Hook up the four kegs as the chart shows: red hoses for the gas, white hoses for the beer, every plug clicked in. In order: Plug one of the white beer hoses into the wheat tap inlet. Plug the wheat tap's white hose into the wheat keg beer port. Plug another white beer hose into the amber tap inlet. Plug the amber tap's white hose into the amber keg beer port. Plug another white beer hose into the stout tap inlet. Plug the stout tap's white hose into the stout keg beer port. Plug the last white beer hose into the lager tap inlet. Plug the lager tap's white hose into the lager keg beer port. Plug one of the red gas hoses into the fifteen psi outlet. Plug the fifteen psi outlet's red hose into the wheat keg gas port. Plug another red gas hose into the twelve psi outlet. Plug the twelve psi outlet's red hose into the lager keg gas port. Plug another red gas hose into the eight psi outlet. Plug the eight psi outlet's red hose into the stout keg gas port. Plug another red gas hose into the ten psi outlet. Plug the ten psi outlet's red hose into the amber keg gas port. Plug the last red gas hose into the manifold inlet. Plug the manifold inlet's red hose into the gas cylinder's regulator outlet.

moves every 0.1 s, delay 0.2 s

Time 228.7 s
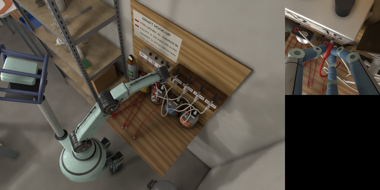C561 R537765432512587548568528433006t500477645i505501647m496502646e454718360

R501501501502501498500t500522489i468484471m530483472
R502501503505503495500t500521491i469485474m528484475
R502501503506503494500t500524488i466483469m532482470
R503500503505502495500t500527485i464481464m534480465
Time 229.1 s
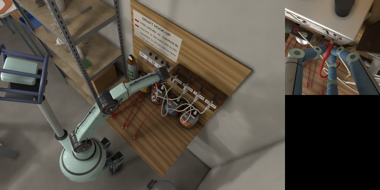C561 R538766432514586550568528433006t500477645i505501647m496502646e453717359

R504501504504502497500t500529484i462480461m536480462
R505501506502501498500
R506500507
R507500509
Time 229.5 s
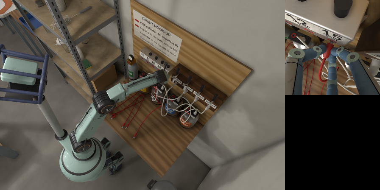C561 R538766433520581555568528433006t500477645i505501647m496502646e449713357

R507500509t500529484
R507500509
R506501507
R505501506
